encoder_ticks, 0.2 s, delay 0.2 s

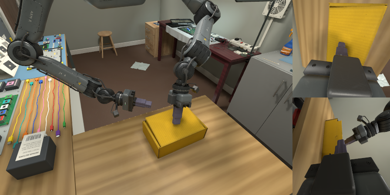R joints 9 40 -73 91 26 18 -58, 398 -51 951, 67 74 -10, 5 9 99, 0. L joints 54 19 -81 76 -46 -32 23, 544 -8 950, 32 -30 -90, -92 14 -38, 0. Torso joints 614. Base. Camera 847 -342 1437, -66 40 -64, 53 85 0
2148,2499,1212,3078,2349,2251,1385,0,2661,2261,1127,2914,1523,1684,2310,0,614,0,0,2048

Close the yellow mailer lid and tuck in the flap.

2037,2603,1242,3114,2469,2359,1425,11,2652,2271,1142,2894,1515,1741,2298,1,613,0,0,2048
